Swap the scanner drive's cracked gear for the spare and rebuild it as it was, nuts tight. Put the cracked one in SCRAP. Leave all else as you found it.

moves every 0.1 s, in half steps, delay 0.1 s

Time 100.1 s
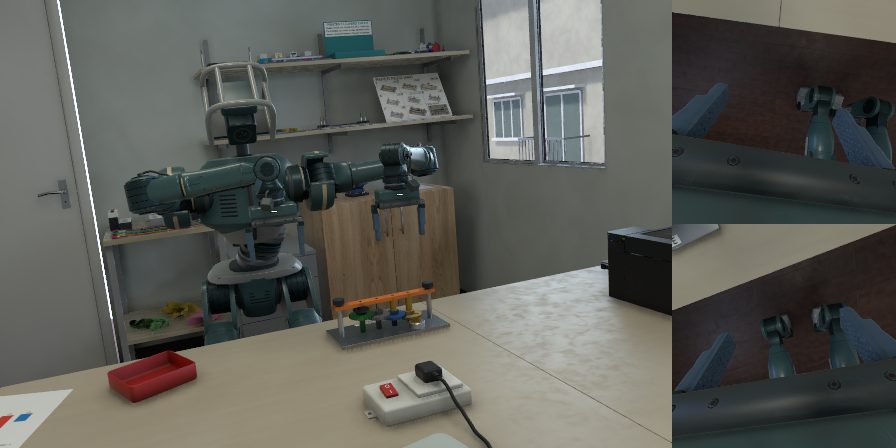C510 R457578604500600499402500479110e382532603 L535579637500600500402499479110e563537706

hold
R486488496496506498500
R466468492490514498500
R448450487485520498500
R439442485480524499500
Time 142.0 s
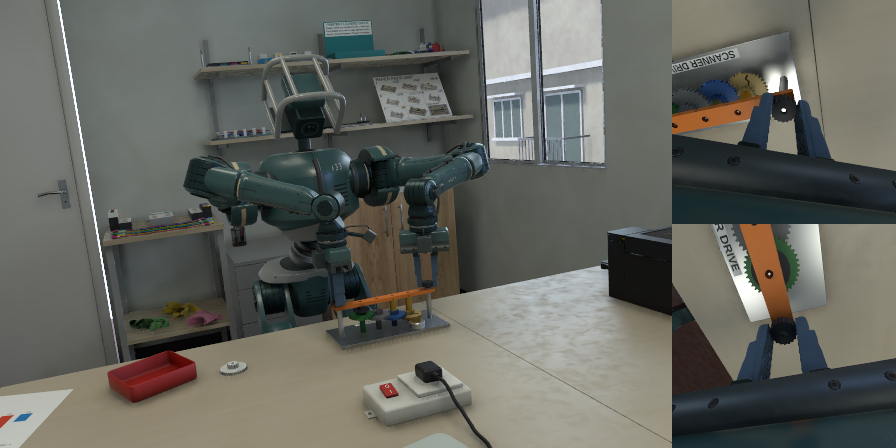C510 R491599567499600500531500405025e422525589 L543598584500600500599500488024e586535645

R501500499501414499504 L500500500500416500500
R501500499501386499500 L500500500500388500500
R501500499501380499500 L500500500500380500500e499494499
R500500500500380497500 L500500500500380500500
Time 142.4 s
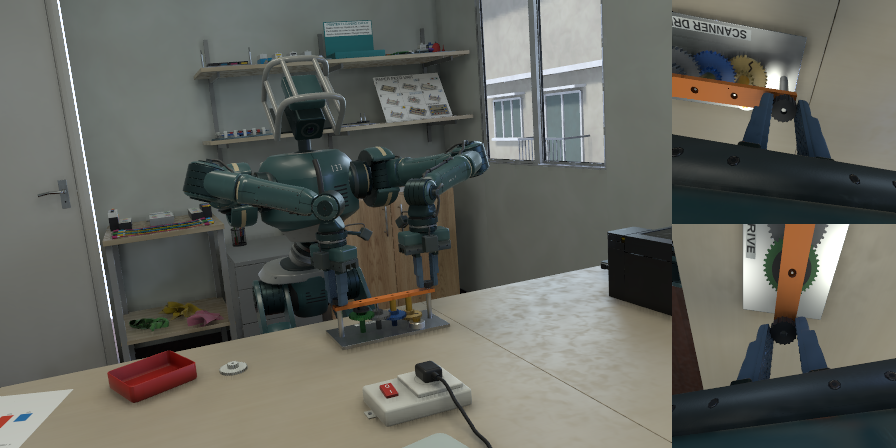C510 R492599567499600500585501448025e421528588 L543598584500600500583500555024e586534645

R500500500500380497500 L500500500500380500500e497486500
R500500500499380499500 L500500500500380500500
R500500500500382500500 L501500501500382500500
R499500501501380499500 L501500501500380500500e497488500
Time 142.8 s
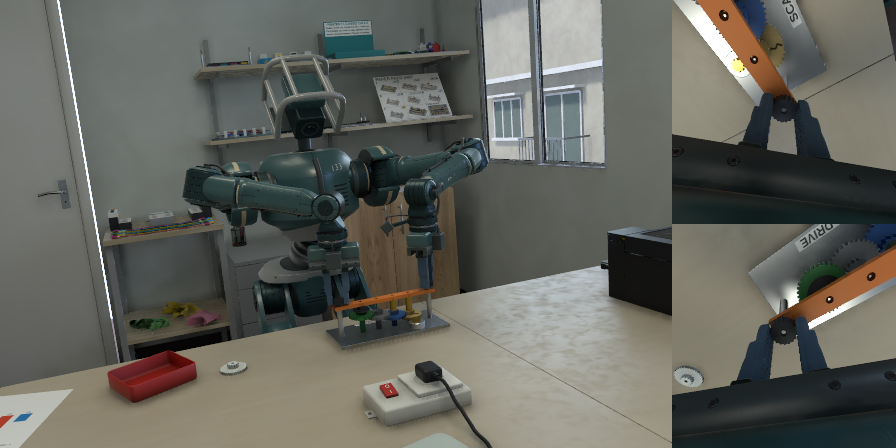C510 R492599567500600500598500520025e420531587 L543598584500600500523500597024e585532645

R499500501501380499500 L501500501500380500500
R497500500501380499500e499506499 L501500501500380500500
R497500500501380499500 L501500501500380500500
R497500500501380499500 L501500501500380500500e496488498
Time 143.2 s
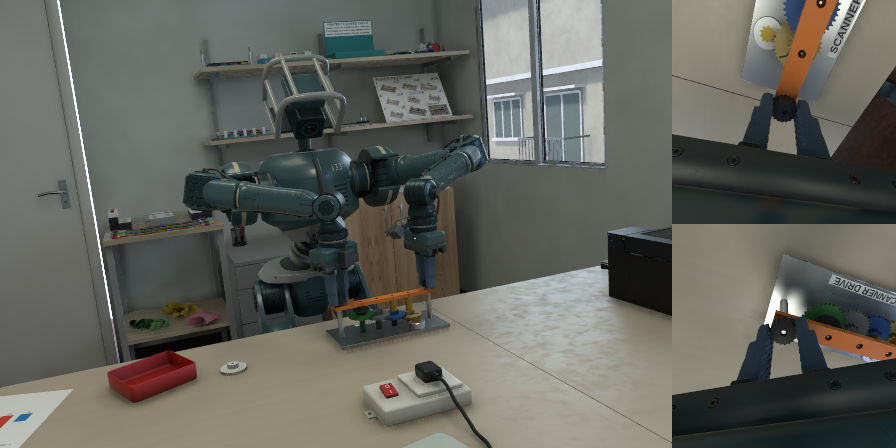C510 R492599567500600500548500588025e420532587 L543598584500600500441500581024e585529645

R497500500500382500500 L500500503500380500500
R496500498500380500500 L501500504500380500500e496482501
R496500498500380500500 L501500504501382499500
R497500497501380499500 L500500503501380499500
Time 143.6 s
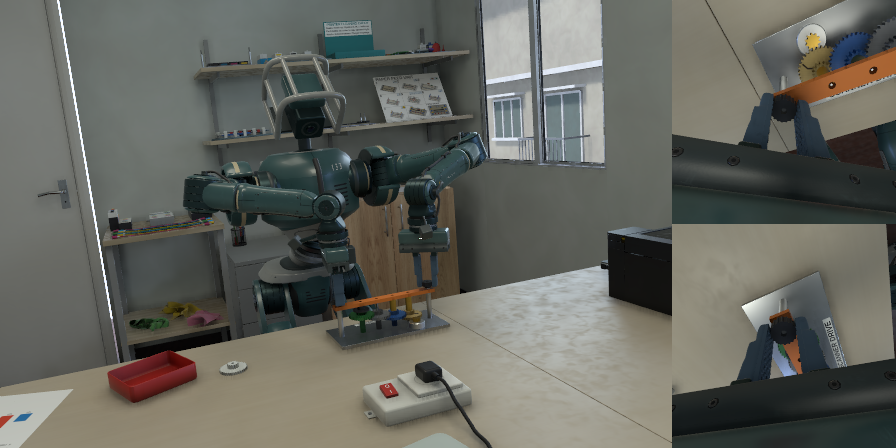C510 R492598568500600500465500594025e420534587 L543598583500600499400500508024e584526645

R497500497500380500500 L500500503503380500500e494484500
R497500497500382500500 L498500504503380500500
R497500497500380500500 L498500504500380500500
R497500497499382499500e497500500 L498500504500380500500e493484501
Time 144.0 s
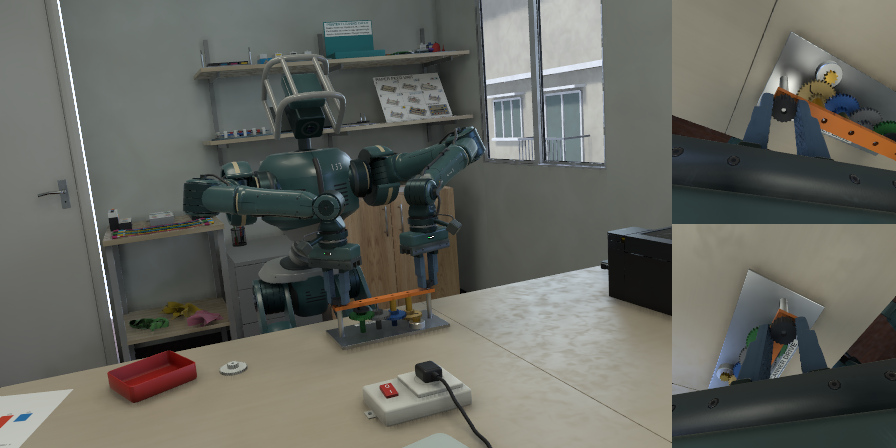C510 R492598568500600500406499535025e419536587 L544598583500600499429500429024e583524645

R499500496500380497500 L498500504501380501500
R499500496500380497500 L498500504501380501500e490480498
R499500496499384499500 L497500503501384501500
R499500496499418499500 L497500503501418501500
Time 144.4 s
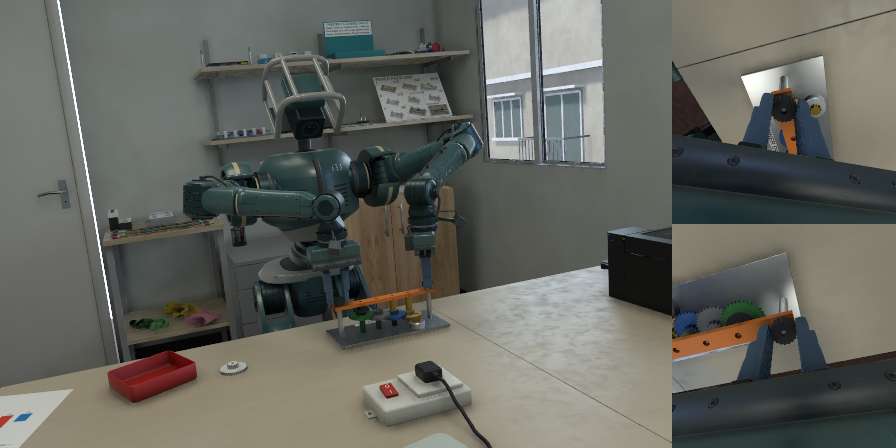C510 R492598568500600501412500452025e419537587 L544598584500600499507499400024e581520645

R500500497500464500500
L499500501500494500500
hold
hold
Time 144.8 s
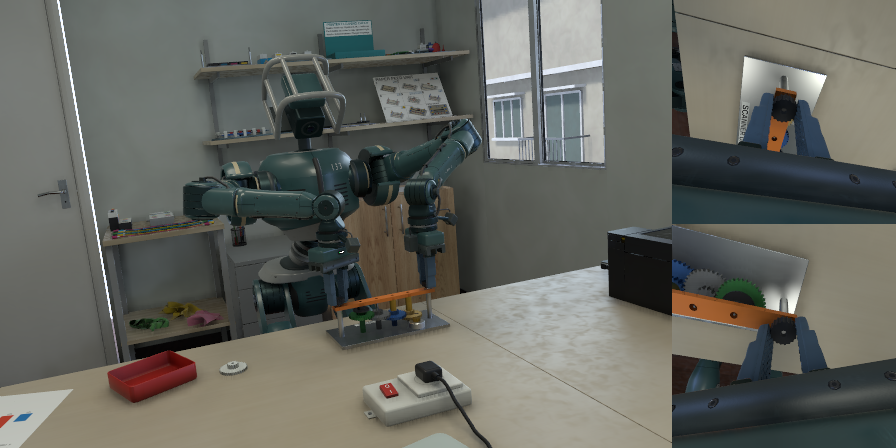C510 R492598568499600500428500430025e419537587 L544598584500600500533499405024e581519645

R500500497499502499510 L499500501501500501512
hold
hold
hold
